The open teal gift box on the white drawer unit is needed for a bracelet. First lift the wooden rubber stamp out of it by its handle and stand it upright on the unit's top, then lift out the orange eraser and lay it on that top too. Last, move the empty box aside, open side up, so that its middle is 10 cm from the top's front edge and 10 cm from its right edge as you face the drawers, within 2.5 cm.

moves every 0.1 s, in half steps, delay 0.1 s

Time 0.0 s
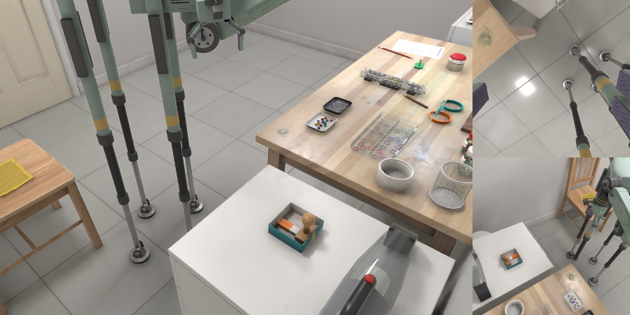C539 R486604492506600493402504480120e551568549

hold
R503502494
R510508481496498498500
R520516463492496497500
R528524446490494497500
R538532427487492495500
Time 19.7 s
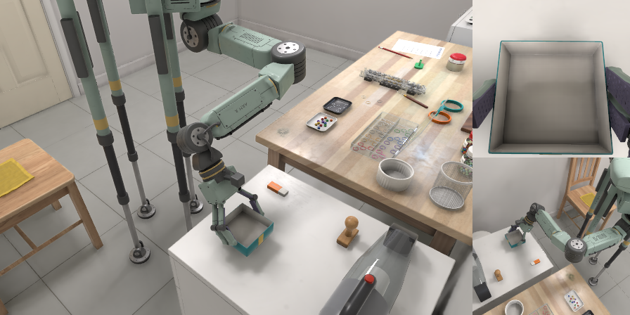C539 R501671390547579460434500425101e535608482

R440526487
R471534493
R490532497
R498522498
R500512500
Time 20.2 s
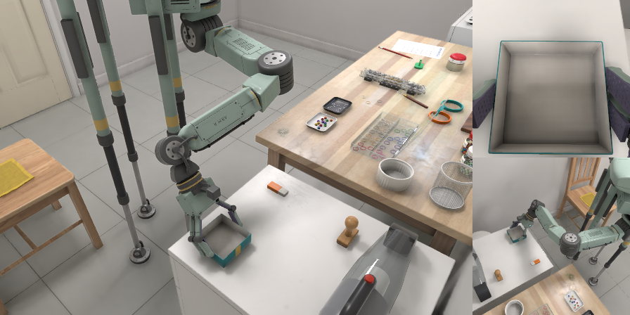C539 R490678388546579459434500425101e525611474

hold
hold
R500502500500500500519
hold
hold
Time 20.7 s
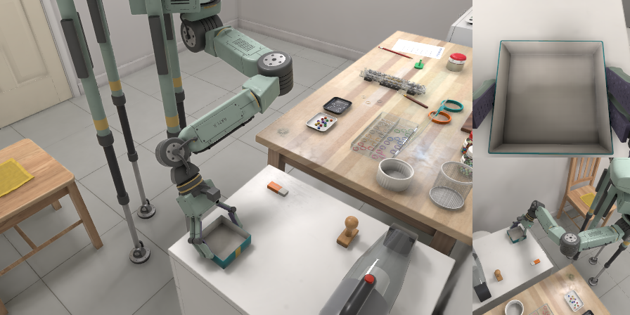C539 R490679388546579459434500425102e525612474

hold
hold
hold
R498494502
R495486507
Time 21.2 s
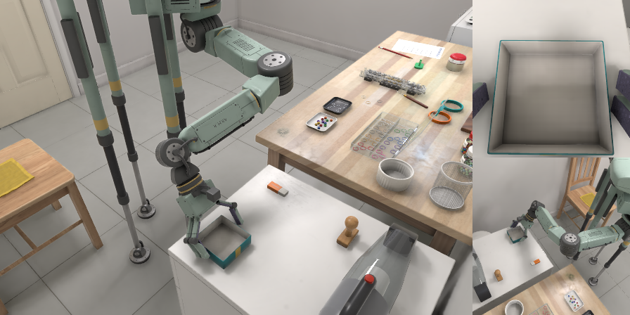C539 R490679388546579459434500425120e525612474

R489472511
R482458516
R472446521
R465436530
R462440533
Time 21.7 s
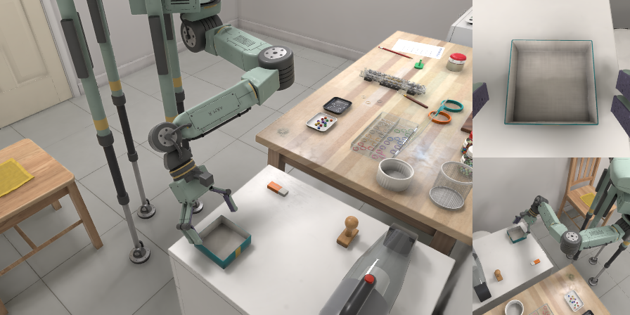C539 R485669392546579459434500425120e526608474

R463444531
R471460524
R480472519
R491486509500500500500
R496494502
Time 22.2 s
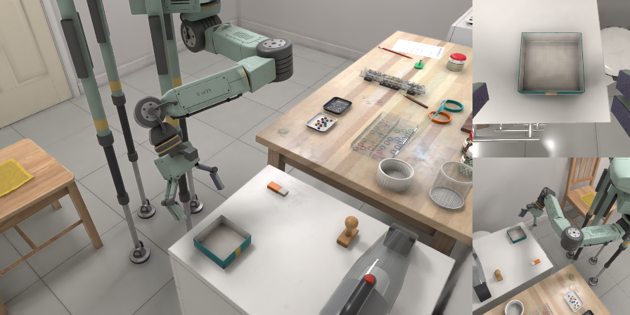C539 R478658399546579459434500425120e524602474

hold
R500500500
hold
hold
hold
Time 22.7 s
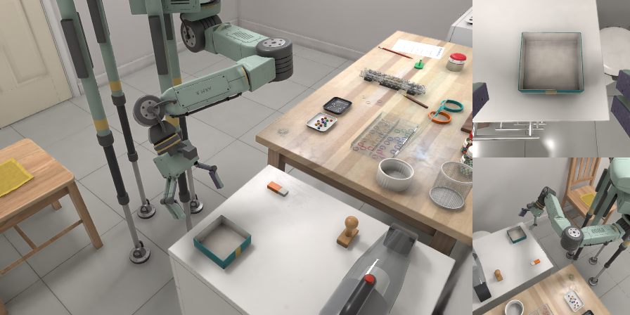C539 R478657399546579459434500425120e524602474

hold
hold
hold
hold
hold
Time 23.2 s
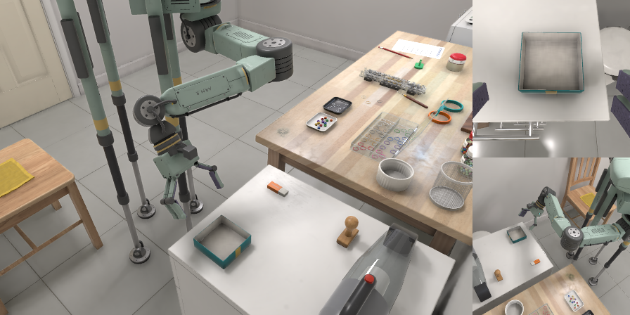C539 R478657399546579459434500425120e524602474

done
